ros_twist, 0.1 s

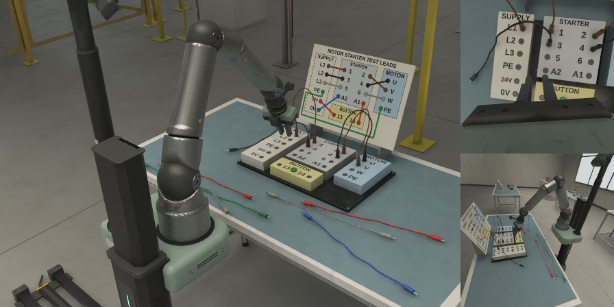R 600 99 991, 39 9 -91, 20 -98 -1, 20. Base. Camera -710 -1002 1888, 60 63 -49, 70 -71 -7

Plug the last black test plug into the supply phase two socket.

twist: {linear: {x: -0.015, y: 0.130, z: -0.008}, angular: {x: -0.15, y: 0.71, z: -0.13}}
gripper: {position: 0.020}
cmd_vel: {linear: {x: 0.000, y: 0.000}, angular: {z: 0.00}}
